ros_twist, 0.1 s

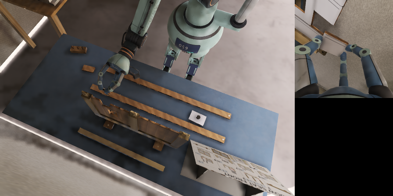R 590 -231 366, 97 -13 -23, 24 7 97, 45, tips 0 -66 148, 12 5 147, -12 5 147. Base. Camera 822 27 1026, -36 -12 -92, -38 92 3

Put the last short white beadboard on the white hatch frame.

twist: {linear: {x: 0.068, y: 0.023, z: 0.021}, angular: {x: 0.16, y: -0.49, z: 0.25}}
gripper: {position: 0.030}
thumb: {thumb_x: 0.000, thumb_y: 0.000, thumb_z: 0.000}
index: {index_x: 0.000, index_y: 0.000, index_z: 0.000}
middle: {middle_x: 0.000, middle_y: 0.000, middle_z: 0.000}
cmd_vel: {linear: {x: 0.000, y: 0.000}, angular: {z: 0.00}}
